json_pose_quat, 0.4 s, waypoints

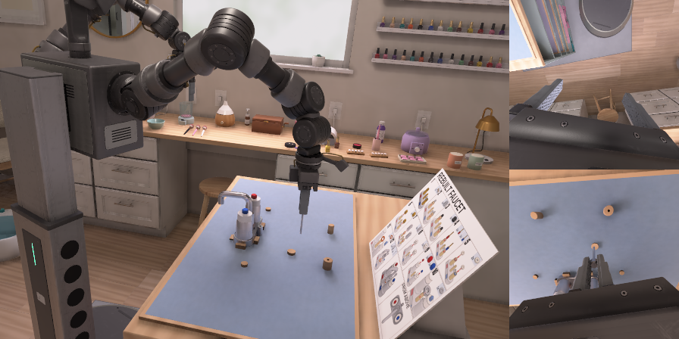R 168 -743 152, 0 0 -100, -85 -52 0, 13. L 456 -20 299, 0 0 -100, 0 100 0, 110. Base. Camera -699 -1145 619, 78 51 -36, 56 -82 6
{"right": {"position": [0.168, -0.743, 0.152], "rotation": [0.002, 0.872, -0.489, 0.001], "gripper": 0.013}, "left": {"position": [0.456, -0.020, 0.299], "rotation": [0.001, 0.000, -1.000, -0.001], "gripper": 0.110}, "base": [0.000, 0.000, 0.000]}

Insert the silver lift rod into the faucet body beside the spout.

{"right": {"position": [0.181, -0.625, 0.144], "rotation": [-0.001, 0.872, -0.489, -0.001], "gripper": 0.000}}
